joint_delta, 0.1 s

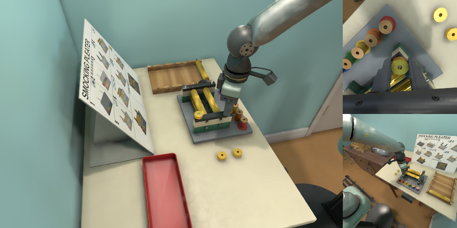R joints 48 27 28 108 -17 49 -156, 477 -208 98, 0 0 -100, 58 81 0, 25. Torso joints 458. Camera 761 275 612, -15 -69 -71, -98 22 -1

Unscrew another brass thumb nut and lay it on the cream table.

R510502513500493503448475
